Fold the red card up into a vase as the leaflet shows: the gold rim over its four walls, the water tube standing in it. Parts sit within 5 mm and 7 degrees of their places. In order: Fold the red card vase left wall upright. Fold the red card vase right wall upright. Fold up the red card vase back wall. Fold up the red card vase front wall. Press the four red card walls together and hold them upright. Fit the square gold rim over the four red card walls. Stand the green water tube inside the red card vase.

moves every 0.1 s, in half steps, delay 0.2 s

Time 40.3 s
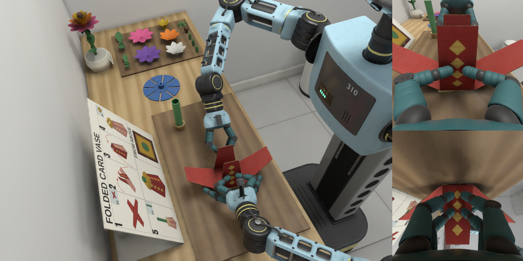C551 R507702387516571432597500522009t518487631i519513631m481513631r481487631e523635492 L512704364481533592598500521012t519514609i519486609m481413619r481587619e593674285

R502506499 L500506513512500503500e516560545
R502506499 L500506513511500502500e512554546
R502506499 L500506513511500502500e510552550
R503508500 L500506513512500503500e512552556
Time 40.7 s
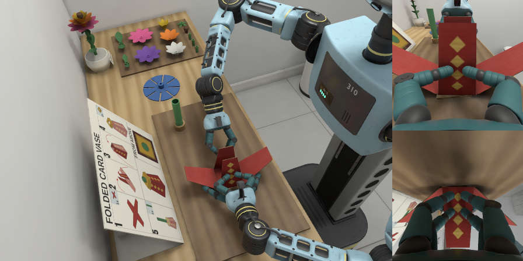C551 R507704387515571431598500522009t518487631i519513631m481513631r481487631e523635492 L512705366480524595598500521012t519514609i519486609m481413619r481587619e596685292

R503510500 L498508511510498503500e512550559
L499506508507498502500e508534544
hold
hold
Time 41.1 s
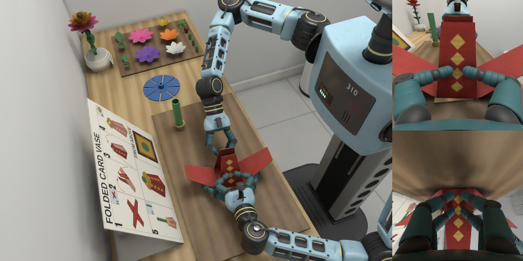C551 R507705387516571431597500522009t518487631i519513631m481513631r481487631e523636491 L511706368479518596598500521012t519514609i519486609m481413619r481587619e599694302

Rr500500501 L503500500
hold
hold
hold
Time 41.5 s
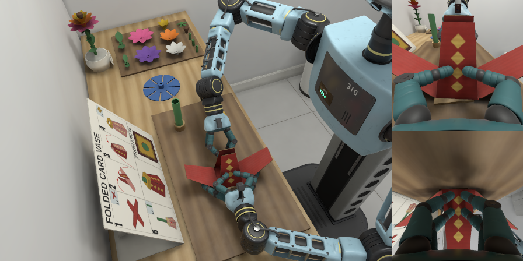C551 R507705387516571431597500522009t518487631i519513631m481513631r481487631e522636491 L511707368479518596598500522012t519514609i519486609m481413619r481587619e599694303

Lm500509506r500490507
Lm500515510r500485510
Rr500499500 Lm500502501r500487508
Lm500506503r500484508
Lm500506503r500490504
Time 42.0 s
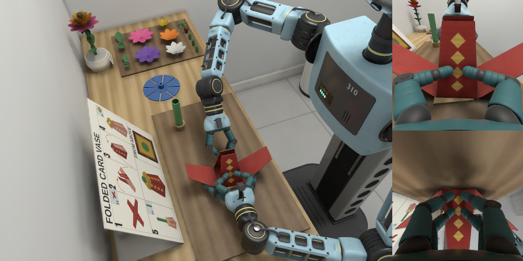C551 R507705387516571431598500522009t518487631i519513631m481513631r481487632e523636491 L511707368479518596598500522012t519514609i519486609m481421625r481579625e599694302

Lm500509505r500498501
Lm500513506
Lm500507503r500497500
Lm500499499r500494502
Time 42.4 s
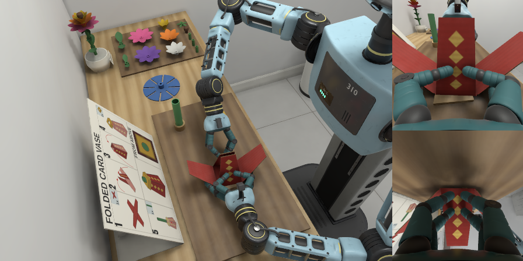C551 R507705387516571431598500522009t518487631i519513631m481513631r481486631e523636491 L511707368479518596598500522012t519514609i519486609m481427628r481570629e599694302

Rr500500499 Lm500499500r500483506
Lm500505501r500494502
Lm500511504r500501500
Lm500517506r500503499
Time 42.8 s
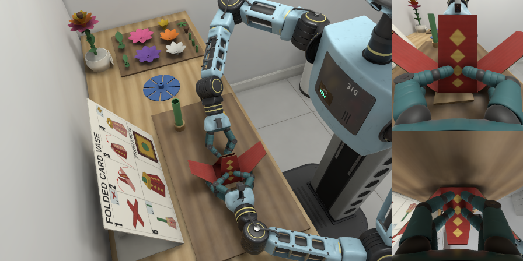C551 R507705387515571431598500522009t518487631i519513631m481513631r481486631e523636491 L511707368479518596598500522012t519514609i519486609m481428629r481562632e599694302

Lm500507503r500499499
Lm500504501r500500499
Lm500502499r500494501
Lr500483504
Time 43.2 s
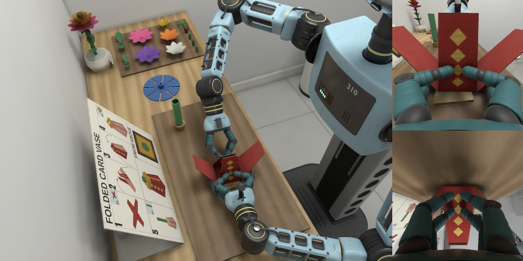C551 R507705387516571431597500522009t518487631i519513631m481513631r481487630e523636491 L511707368479518596598500522012t519514609i519486609m481439633r481563631e599694303

hold
Lr500483503
Lr500483502
Rr500500501 Lr500483501
